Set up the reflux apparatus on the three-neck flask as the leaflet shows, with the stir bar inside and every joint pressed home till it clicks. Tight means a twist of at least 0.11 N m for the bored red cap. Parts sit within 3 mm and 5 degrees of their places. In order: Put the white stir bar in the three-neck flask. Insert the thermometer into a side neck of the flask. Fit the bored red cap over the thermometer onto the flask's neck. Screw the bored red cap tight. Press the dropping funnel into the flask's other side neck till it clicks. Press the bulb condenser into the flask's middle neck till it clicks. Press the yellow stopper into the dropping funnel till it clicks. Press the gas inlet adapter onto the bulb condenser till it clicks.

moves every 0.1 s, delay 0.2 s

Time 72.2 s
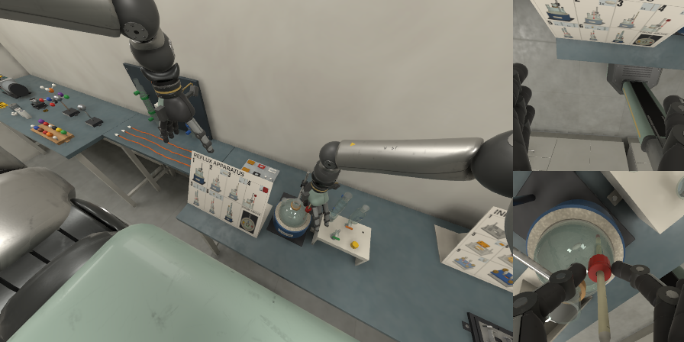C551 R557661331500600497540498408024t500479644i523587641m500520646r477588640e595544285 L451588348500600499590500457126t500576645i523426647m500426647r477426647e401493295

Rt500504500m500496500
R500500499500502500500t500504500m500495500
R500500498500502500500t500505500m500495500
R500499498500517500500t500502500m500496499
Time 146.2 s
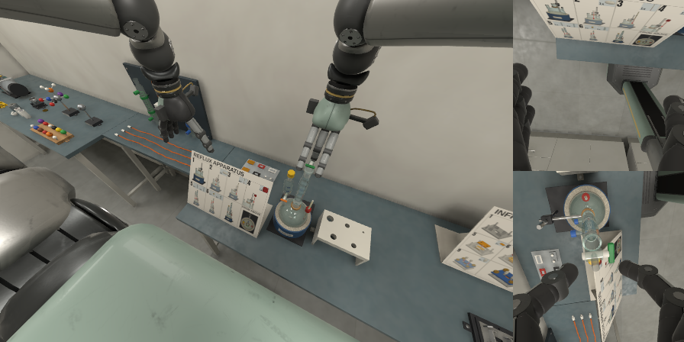C551 R546583335496600492454491412040t500470645i523603629m500528646r477602629e581500272 L451588348500600499590500457126t500576645i523426647m500426647r477426647e401493295

R522492454e533486468
R523498451
R523503451
R522506452
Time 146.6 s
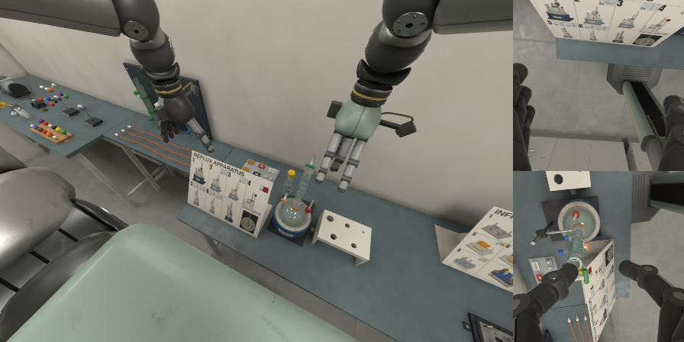C550 R554578319496600492454491411040t500470645i523603629m500528646r477602629e592493260 L452588348500600499590500457126t500576645i523426647m500426647r477426647e401493295

R519508456
R516508462
R512507472
R508505482e509501488
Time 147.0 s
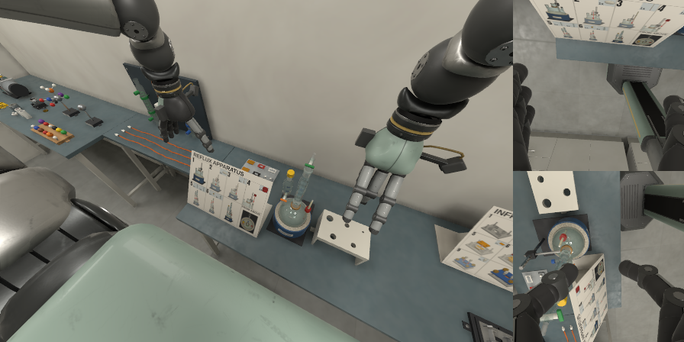C550 R562582300496600492454491411040t500470645i523603629m500528646r477602629e608493246 L451588348500600499590500457126t500576645i523426647m500426647r477426647e401493296

R504502490
R501500496
hold
hold
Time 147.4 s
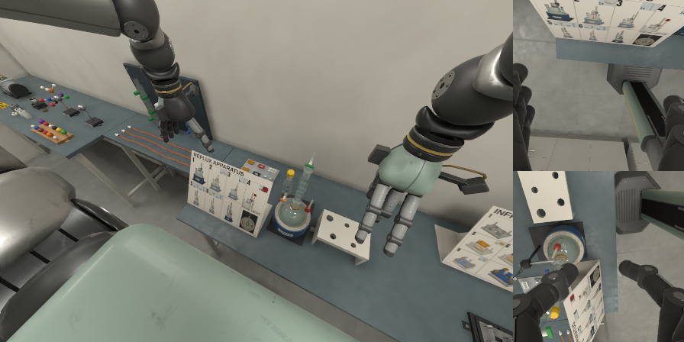C550 R565583294496600492454491411040t500470645i523603629m500528646r477602629e614494240 L451588349500600499590500457126t500576645i523426647m500426647r477426647e401493296

hold
hold
hold
hold
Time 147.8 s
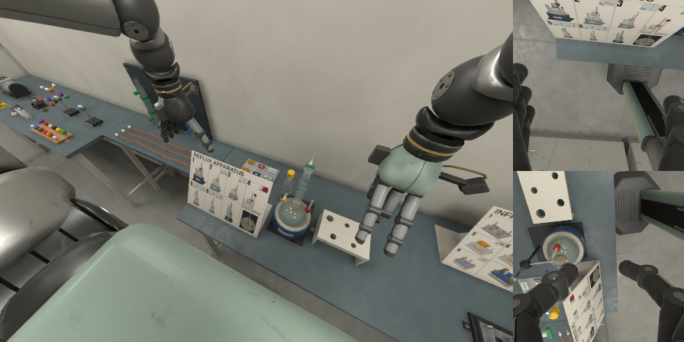C550 R565583293496600492454491412040t500470645i523603629m500528646r477602629e614494239 L451588348500600499590500457126t500576645i523426647m500426647r477426647e401493296

hold
hold
hold
hold
